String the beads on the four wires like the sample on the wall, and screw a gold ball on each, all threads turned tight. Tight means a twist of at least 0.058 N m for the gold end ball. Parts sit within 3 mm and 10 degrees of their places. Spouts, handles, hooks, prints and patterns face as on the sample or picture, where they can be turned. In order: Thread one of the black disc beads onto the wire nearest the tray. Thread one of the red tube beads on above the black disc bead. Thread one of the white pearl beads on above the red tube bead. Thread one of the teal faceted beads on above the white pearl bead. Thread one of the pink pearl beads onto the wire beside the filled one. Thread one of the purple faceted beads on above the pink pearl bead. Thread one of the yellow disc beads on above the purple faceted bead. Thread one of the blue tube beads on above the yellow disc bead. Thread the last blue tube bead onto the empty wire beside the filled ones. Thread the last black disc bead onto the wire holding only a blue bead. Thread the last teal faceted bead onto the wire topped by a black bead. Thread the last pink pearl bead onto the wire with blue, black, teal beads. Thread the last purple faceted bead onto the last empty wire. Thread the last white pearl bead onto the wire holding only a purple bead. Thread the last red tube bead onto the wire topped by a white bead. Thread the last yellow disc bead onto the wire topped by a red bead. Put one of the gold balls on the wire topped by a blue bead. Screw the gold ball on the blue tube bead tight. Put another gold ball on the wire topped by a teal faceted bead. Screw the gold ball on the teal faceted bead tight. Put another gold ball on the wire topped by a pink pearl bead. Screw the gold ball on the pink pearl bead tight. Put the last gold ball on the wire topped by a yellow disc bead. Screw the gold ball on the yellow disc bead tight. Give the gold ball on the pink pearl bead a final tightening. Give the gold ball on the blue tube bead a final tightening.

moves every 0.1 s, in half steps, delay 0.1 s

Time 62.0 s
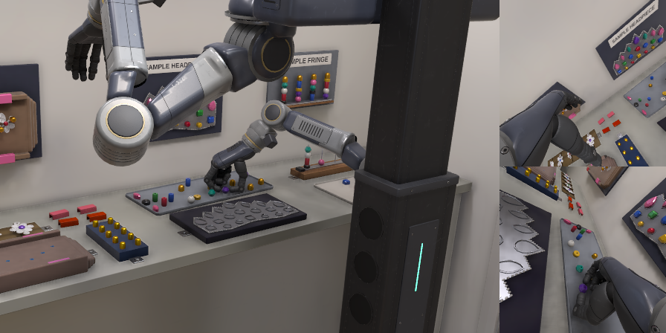C518 R495652658495600500401495490008t517530606i518564608m506543574r490540566l479539560e587620623 L431570593501600500556500417096t515512623i521394624m504394625r487393622l472396602e455576520

Rt500501500
Rt500498500i500499500
Rt500501499i500498499m500500499r500500498l500500498
Rt501502498i501498498m500500497r500500497
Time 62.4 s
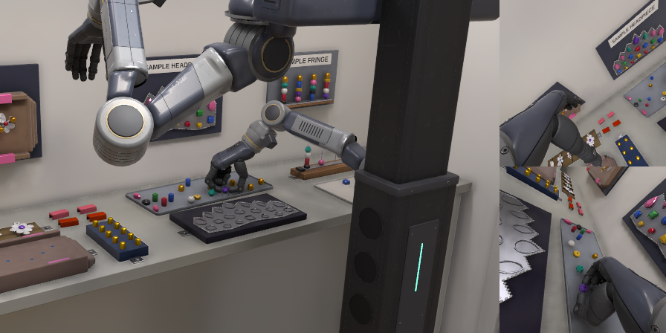C518 R495652658495600500401495490006t517531606i518561608m506543574r490540566l479539560e587620623 L431570593501600500556500417096t515512623i521394624m504394625r487393622l472396602e455576520

R502496501t501505498i501496498l501500497
R504480501m500500497r500500497
R510458506499502502500t500503500m500500497r500500497l501501497
R533438526499508502500m500500497
